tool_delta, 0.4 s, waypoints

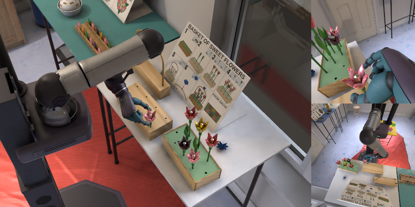R -34 1347 1010, 77 64 -7, -9 -1 -100, 39, tips 15 10 124, 15 84 126, 6 44 74, -10 40 66, -21 39 59. Base. Camera 2284, 0 78 62, 100 0 0

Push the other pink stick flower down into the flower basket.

R502502507500500500492t500505500i500494500m500500499r500500500l500500499 B500500500
